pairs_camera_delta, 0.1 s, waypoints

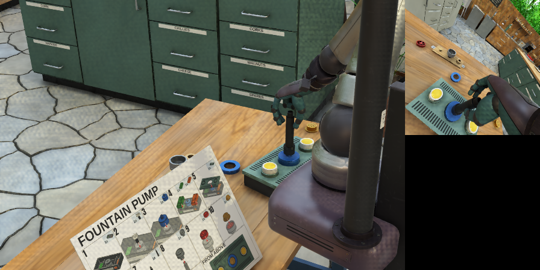R 234 -36 1709, 3 86 51, -81 -28 52, 31, tips 15 24 124, 24 70 125, 6 70 125, -10 40 66, -21 39 60. Base. Camera 1017, -4 -86 -50

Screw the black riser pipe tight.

position x=+3 y=-1 z=+0 rotation rx=-2.0 ry=-28.4 rz=-16.7 grip=+1 thumb thumb_x=+0 thumb_y=+0 thumb_z=+0 index index_x=+0 index_y=+1 index_z=+0 middle middle_x=+0 middle_y=+0 middle_z=+0 ring ring_x=+0 ring_y=+0 ring_z=-1 little little_x=+1 little_y=-1 little_z=-1 | base forward=+0 left=+0 turn_left=+0.0
